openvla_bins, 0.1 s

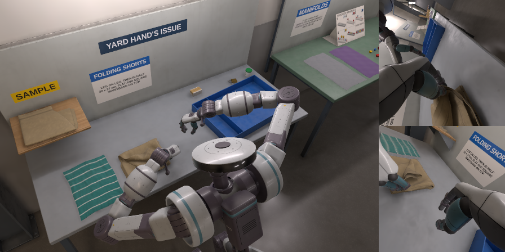R -4 32 1861, -2 68 73, -92 -30 25, 30, tips 21 33 153, 30 83 155, 6 84 154. L -132 180 1802, -34 22 91, -78 47 -40, 0, tips 22 -51 154, 31 -67 156, 5 -62 154. Base. Camera 2328, 2 -68 -73

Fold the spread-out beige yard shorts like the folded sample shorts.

128 128 128 128 128 128 64 128 128 128 128 128 128 128 128 128 131 129 129 132 126 131 0 128 128 128 128 128 128 128 128 128 128 128 128
